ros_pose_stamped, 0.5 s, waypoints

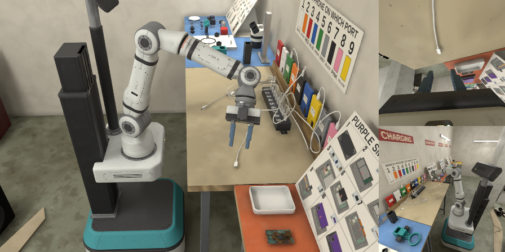R 453 -338 87, -19 -66 -73, 96 -29 2, 42. Base. Camera 280 -1175 772, 1 81 -59, 100 -2 -1
pose: {position: {x: 0.4532, y: -0.3383, z: 0.0872}, orientation: {x: 0.749, y: 0.551, z: -0.290, w: 0.227}}
gripper: {position: 0.0416}
base: {forward: 0.0000, left: 0.0000, turn_left: 0.000}

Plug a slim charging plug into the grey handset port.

pose: {position: {x: 0.4502, y: -0.3417, z: 0.0325}, orientation: {x: 0.729, y: 0.564, z: -0.311, w: 0.231}}
base: {forward: 0.0002, left: 0.0000, turn_left: 0.001}
